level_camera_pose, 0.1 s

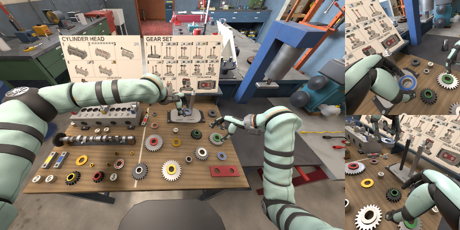R 193 415 269, -47 86 -18, -36 0 93, 37, tips 13 5 105, 12 73 105, 5 37 62. L 58 357 341, 46 86 -21, -41 0 -91, 20, tips 13 -17 104, 12 -62 105, 5 -37 53. Base. Head -1 41. Camera 549, 0 75 66, 100 0 0
R548604317453586482464500593037t500500500i500500500m500500500 L515589335546586479459500409020t500500500i500500500m500500500 B500500500 E500500

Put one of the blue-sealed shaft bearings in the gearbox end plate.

L513584346549586487474500404005t501479495i503520495
